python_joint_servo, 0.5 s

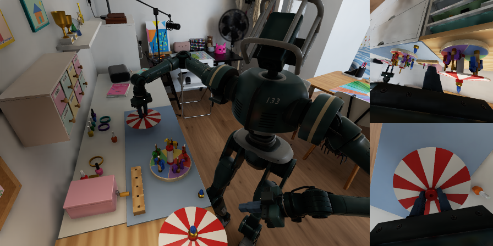R joints 68 106 -77 104 -86 81 76, 281 -565 115, -1 -1 -100, 98 20 -1, 29. L joints 19 69 -28 129 -87 45 -29, 397 157 138, 34 -75 -57, 91 40 1, 0. Torso joints 414. Base. Camera 795 296 744, -57 -58 -58, -71 70 -1
right.servo_j([1.186, 1.858, -1.338, 1.813, -1.509, 1.422, 1.328])
right.gripper.move(0.029)
left.servo_j([0.334, 1.207, -0.497, 2.243, -1.518, 0.784, -0.509])
left.gripper.move(0.000)
torso.move(0.414)
base.move(0.000, 0.000, 0.000)

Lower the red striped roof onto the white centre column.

right.servo_j([1.224, 1.728, -1.114, 2.056, -1.463, 1.654, 1.675])
right.gripper.move(0.000)
left.servo_j([0.334, 1.207, -0.497, 2.243, -1.518, 0.784, -0.510])
